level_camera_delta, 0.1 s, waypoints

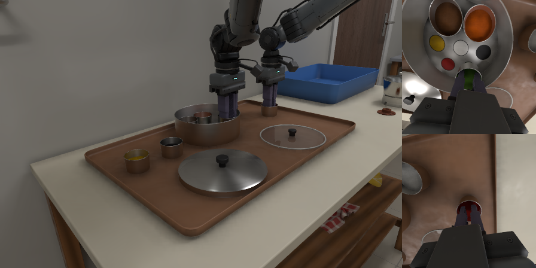R 221 278 949, 0 100 0, 73 0 68, 13. L 66 261 780, 0 100 0, 73 0 68, 23. Base. Camera 326, -1 37 93, 100 4 0

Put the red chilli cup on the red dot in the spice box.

R500506500500500500500 L499517500501500500501 B500500500
